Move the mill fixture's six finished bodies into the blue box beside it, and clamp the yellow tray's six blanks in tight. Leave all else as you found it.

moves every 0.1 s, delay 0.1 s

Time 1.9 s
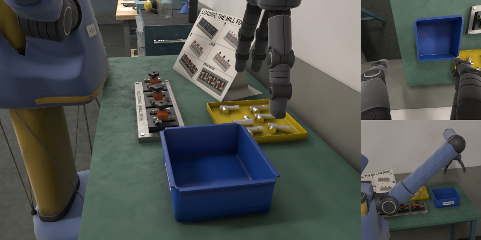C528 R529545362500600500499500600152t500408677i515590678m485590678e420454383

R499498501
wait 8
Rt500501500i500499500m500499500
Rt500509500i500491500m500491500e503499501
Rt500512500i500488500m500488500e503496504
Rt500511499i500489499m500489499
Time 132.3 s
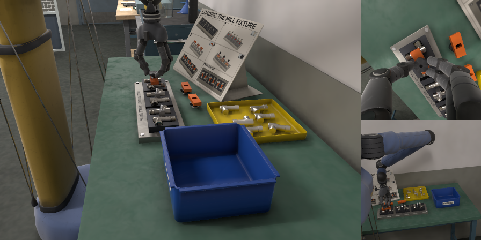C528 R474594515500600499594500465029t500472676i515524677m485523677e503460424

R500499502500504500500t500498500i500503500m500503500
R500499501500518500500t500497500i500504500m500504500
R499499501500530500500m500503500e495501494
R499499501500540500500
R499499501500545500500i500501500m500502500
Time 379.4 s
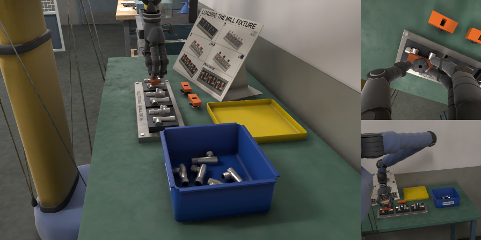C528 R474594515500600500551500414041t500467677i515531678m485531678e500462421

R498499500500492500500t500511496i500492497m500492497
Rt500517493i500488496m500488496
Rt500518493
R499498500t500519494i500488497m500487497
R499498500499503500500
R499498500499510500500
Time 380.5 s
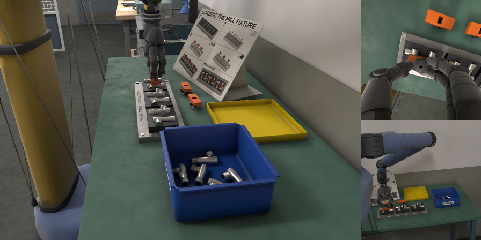C528 R474594516500600500529500404029t500472676i515523677m485524677e500463421

R499499500499550500500
R499499500500551500500e493503493
R498498500500551500500
R498498500499551500500
R498499500499551500500e496503495
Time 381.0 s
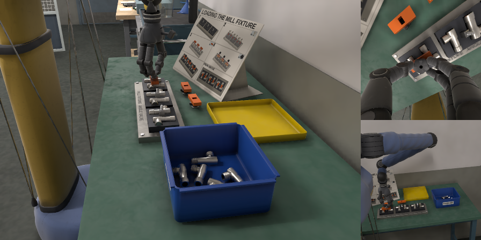C528 R474594515500600500444500417029t500472676i515523677m485524677e499465419

R498499501500550500500
R498498501500550500500
R498498501500551500500e494503494
R498499501499551500500
R499499501499550500500
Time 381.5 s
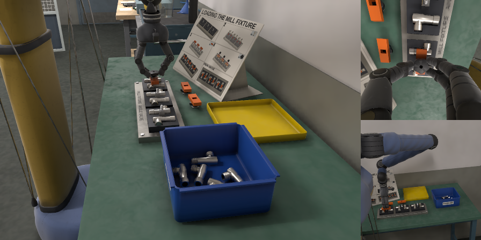C528 R474594515500600500400500493029t500472676i515523677m485524677e497467418

R499498501500550500500e494502494
R499499501500550500500
R499499501500550500500
R499498501500550500500e494502494
R499499502500549500500
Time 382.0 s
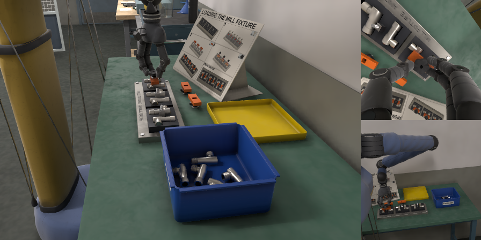C528 R474594515500600500434500575029t500473676i515523677m485525677e496469417

R499499502500549500500
R499498502500550500500e495502495
R500499501499550500500
R500499502499549500500
R500498501500549500500e494501494
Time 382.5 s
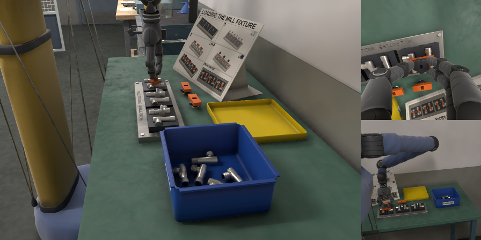C528 R474594515500600500518500598029t500473676i515523677m485525677e495471417

R500499501500550500500
R500499501500549500500
R500498501500545500500e494502495
R500499501500539500500t500514496i500490497m500490497
R500499501499529500500t500506499i500496499m500496499
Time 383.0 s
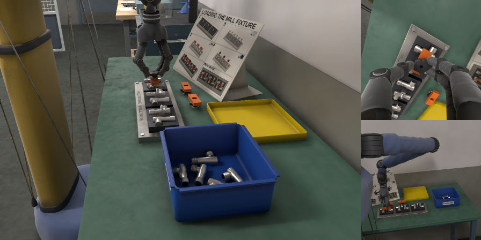C528 R474594515500600500587500548029t500473676i515523677m485525677e494473416

R500498500499518500500t500499500i500501500m500501500
R500499500500505500500t500499499i500502500m500502500
R500499500500494500500t500498499i500504500m500503500
R499499500500480500500t500497500i500504500m500504500e498496497
R499499501500468500500
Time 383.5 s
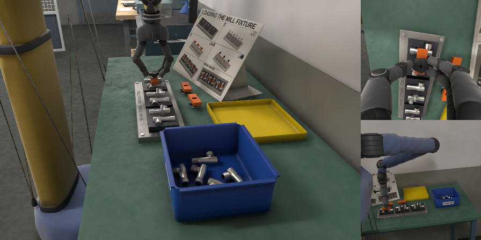C528 R474594515500600500597500525034t500469676i515526678m485527677e494473415

R499499502500459499500t500499500i500504500m500503500
R499498502500454499500e500495498
R499498501500452500500i500503500m500502500
R499499501500451500500t500499500
R498499501500451500500e498497497
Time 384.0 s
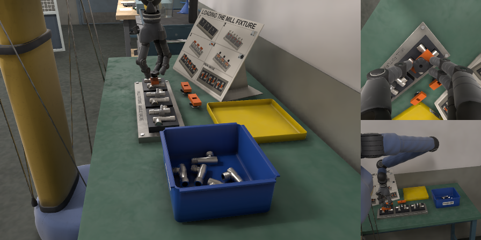C528 R474594515500600500555500584041t500467676i515531678m485531677e495471417

R498499501500452500500
R499499501500452500500e500494498
R499499501500452500500
R500498501500452499500
R499498501500452499500e498497497
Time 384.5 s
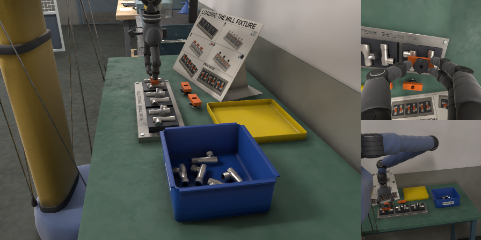C528 R474594515500600500470500595042t500467676i515532678m485532678e496470417

R499499501500451500500
R499499501500451500500e499495498
R499499501500452500500
R499499501500452500500
R498499501500452500500e499496497
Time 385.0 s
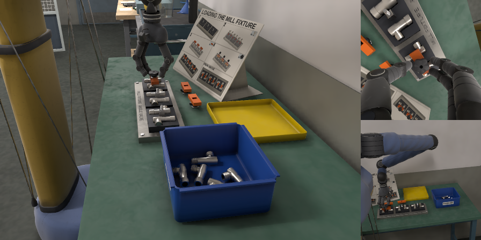C528 R474594515500600500407500536042t500467676i515532678m485532678e497468418

R498499501500452500500
R499498502500451499500e500495497
R499499501500451499500
R499499501500452500500e499495496
R499499501500452500500
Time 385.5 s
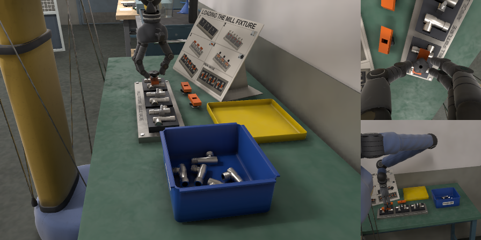C528 R474594515500600500413500450042t500467676i515532678m485532678e498466419

R499498502500452500500e500494496
R498499501500452500500
R499499501500452500500
R499499501500452500500e499495496
R499498501500455500500
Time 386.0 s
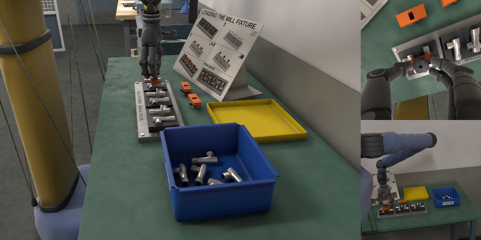C528 R474594515500600500483500401042t500467676i515532678m485532678e500465420

R499498501500460500500t500501500i500499500
R499499501500470500500t500509500i500491500m500491500
R499499501500480500500t500502500i500499500m500499500e497498495
R499499501500489500500t500507498i500495499m500495499
Rt500513495i500492497m500492497
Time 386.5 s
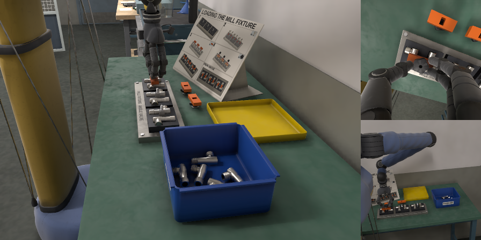C528 R474594515500600500546500411035t500470677i515527678m485527678e501463421

Rt500517494i500488496m500488496
Ri500491497
Rt500518494i500490497m500489497
R499498500500506500500m500490498
R499498500500514500500
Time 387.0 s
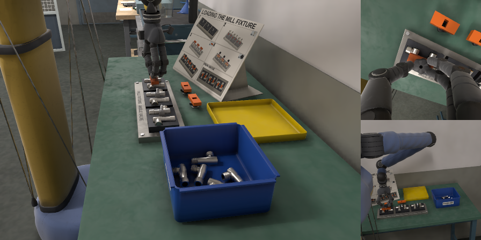C528 R474594516500600500549500413029t500472675i515524676m485524676e501463421

R499498500500525500500e496498494
R499498500500534500500
R499498500500542500500
R499498500499548500500
R499499500499551500500e496502493
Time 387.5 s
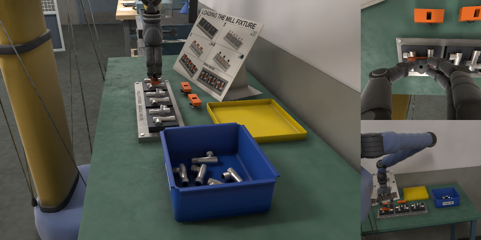C528 R474594516500600500503500400029t500472675i515524676m485524677e500464420

R498499500500551500500
R498498500500551500500
R498499500499551500500e496503495
R498499500499550500500
R498498501500550500500
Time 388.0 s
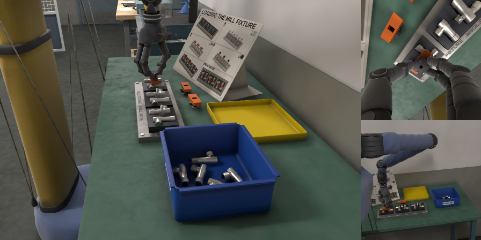C528 R474594515500600500422500437029t500472675i515524676m485524677e498466419

R498498501500551500500e494502493
R498499501499551500500
R498499501499551500500m500489496
R498498501500551500500e493503493
R498499501500551500500
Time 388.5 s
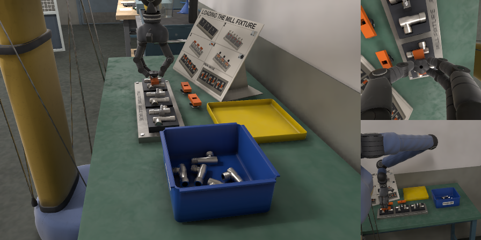C528 R474594515500600500403500523029t500473675i515524676m485524677e497468418

R499499501500550500500
R499498501499549500500e496502495
R499498502499550500500
R499499502500550500500e495502496
R499499501500550500500
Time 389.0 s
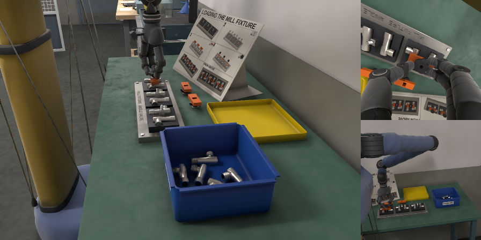C528 R474594515500600500460500591029t500473675i515524676m485524677e496470418

R499498501500550500500
R500499502500550500500e495502495
R500499502499550500500
R500498501499550500500
R500499501500550500500e493502493
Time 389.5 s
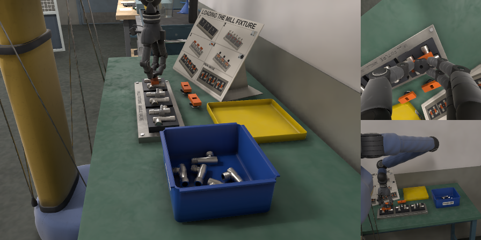C528 R474594515500600500548500588029t500473675i515524676m485524676e495472417

R500499501500546500500
R500498501500541500500t500516495i500490498m500489497
R500499501500531500500t500508498i500495499m500495499
R500499500500521500500t500500499i500501500m500501500
R500499500499509500500t500499500i500502500m500502500
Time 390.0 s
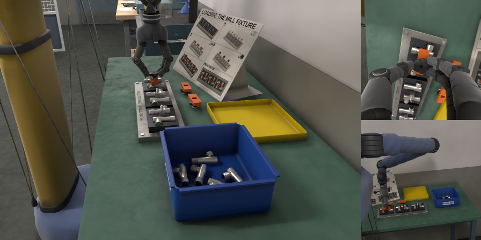C528 R474594515500600500596500529029t500472676i515524677m485524677e493474416

R500499501499497500500t500498500i500503500m500503500
R500499501500483500500t500498500i500503500m500503500e499495498
R499499501500471500500
R499499501500461499500
R499498501500455499500e498497496
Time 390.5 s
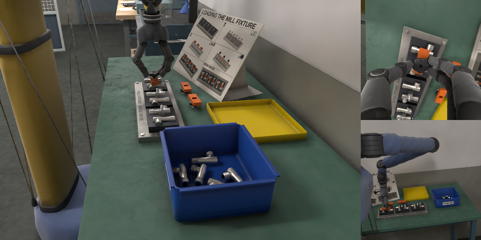C528 R474595515500600500591500542037t500469676i515528677m485528677e494473416

R499498501500452500500i500502500m500502500
R499498502500452500500t500499501i500503501m500503501e499495497
R499499502500452500500t500498501i500503501m500503501
R499499501500451500500e499495497
R498499500500451500500
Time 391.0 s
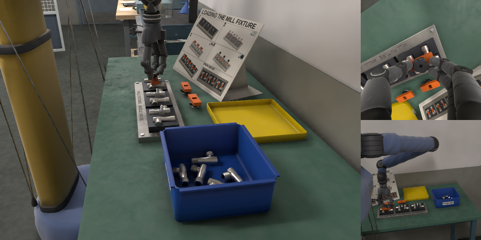C528 R474594515500600500527500596040t500468676i515531678m485531677e495471417

R499499500500452500500i500501500e499495497
R499499501500452500500
R499498502500451500500
R499498501500451500500e499495497
R499499501500451499500
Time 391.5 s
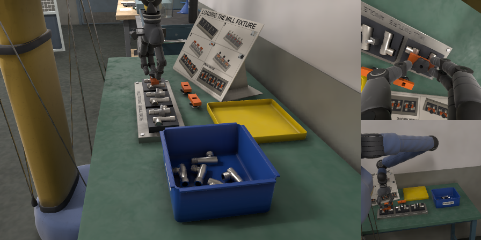C528 R474594515500600500442500581042t500467677i515532678m485531678e496470418

R499499501500452499500e499495497
R498499501500452500500
R499499501500452500500
R499499501500451500500e499495496
R499499501500451500500
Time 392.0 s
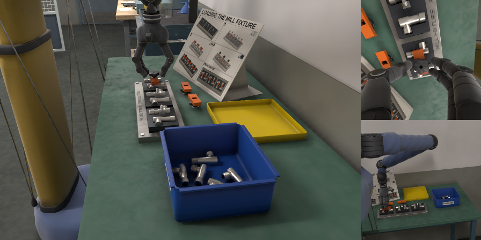C528 R474594515500600500400500506042t500467677i515532678m485531678e497468418

R499498502500451500500
R499499502500452500500e500495497
R499499501500452500500
R499499501500452500500
R498498501501451500500e497494495
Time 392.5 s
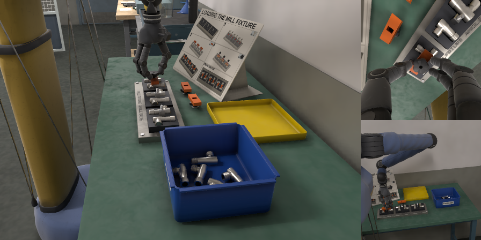C528 R474594515500600500433500426042t500467677i515532678m485531678e499466420

R498498501501451500500
R499499501500451500500
R499499501500454499500
R499499501500459499500e499496497
R499499501500467500500t500508500i500493500m500493500
